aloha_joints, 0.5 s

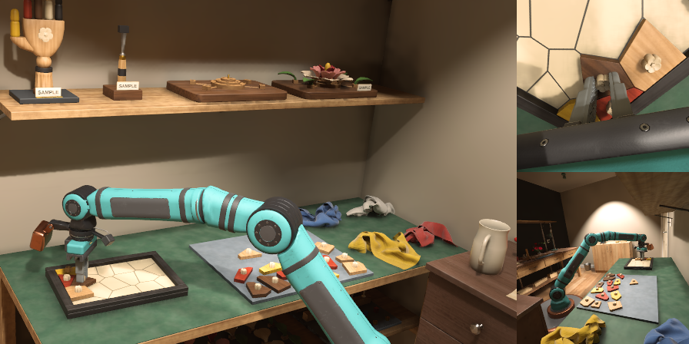R joints -36 36 64 0 79 -13, 817 556 45, 0 0 -100, -76 66 0, 17. Camera -676 1107 896, 76 -58 -30, -58 -81 10
[-0.634, 0.634, 1.123, 0.000, 1.385, -0.222, 0.15]

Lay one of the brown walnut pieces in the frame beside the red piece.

[-0.632, 0.634, 1.126, 0.006, 1.378, -0.234, 0.27]
